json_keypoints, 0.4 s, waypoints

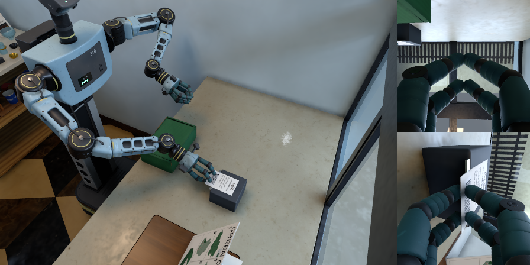R 736 -98 79, 90 0 -43, 43 0 90, 0, tips 19 -6 132, 19 8 132, -19 8 132, -19 -7 132. L 483 196 164, 90 -5 -43, 6 100 0, 0, tips 19 6 130, 19 -7 131, -19 -6 131, -19 7 130. Base. Camera 985 -688 1024, -31 61 -73, 89 46 0
{"right": {"points": [627.7, -97.2, 131.3, 731.5, -97.6, 70.3, 740.2, -97.6, 88.3], "thumb": [18.8, -6.5, 132.1], "index": [18.6, 8.5, 132.0], "middle": [-18.6, 8.3, 131.8], "ring": [-18.6, -7.1, 131.6]}, "left": {"points": [375.0, 202.5, 216.3, 483.6, 205.9, 164.3, 482.4, 186.0, 164.2], "thumb": [18.6, 6.5, 130.4], "index": [18.6, -6.6, 130.5], "middle": [-18.6, -6.3, 130.5], "ring": [-18.6, 6.7, 130.0]}, "base": [0.0, 0.0, 0.000]}

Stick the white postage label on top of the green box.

{"right": {"points": [627.7, -97.6, 131.0, 731.8, -97.6, 70.4, 740.4, -97.8, 88.5], "thumb": [18.8, 4.5, 126.1], "index": [18.6, -7.5, 123.0], "middle": [-18.6, -7.7, 122.8], "ring": [-18.6, 7.9, 123.6]}, "left": {"points": [375.7, 202.4, 215.9, 484.2, 205.8, 163.9, 483.0, 185.8, 163.9], "thumb": [18.6, 5.2, 129.5], "index": [18.6, -3.6, 128.5], "middle": [-18.6, -3.2, 128.9], "ring": [-18.6, 3.6, 128.7]}, "base": [0.2, 0.0, 0.000]}
